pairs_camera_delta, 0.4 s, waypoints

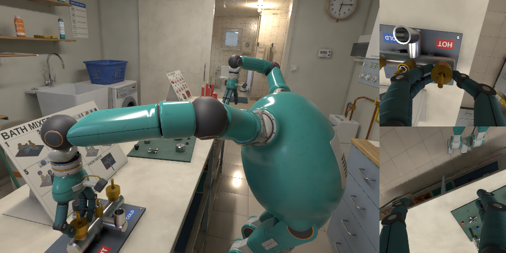R 231 -125 1318, -4 94 34, -58 25 -78, 126, tips 0 -75 146, 12 74 147, -12 74 147. L -265 230 554, -3 93 36, -18 34 -92, 32, tips 0 25 145, 12 -25 147, -12 -24 146. Base. Camera 501, 5 -94 -33

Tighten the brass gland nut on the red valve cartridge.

R: position x=+0 y=+0 z=+0 | L: position x=-1 y=+0 z=+1 rotation rx=-2.4 ry=+52.0 rz=+17.8 grip=-15 thumb thumb_x=+0 thumb_y=-22 thumb_z=-8 index index_x=+0 index_y=+19 index_z=-6 middle middle_x=+0 middle_y=+19 middle_z=-6 | base forward=+0 left=+0 turn_left=+0.0
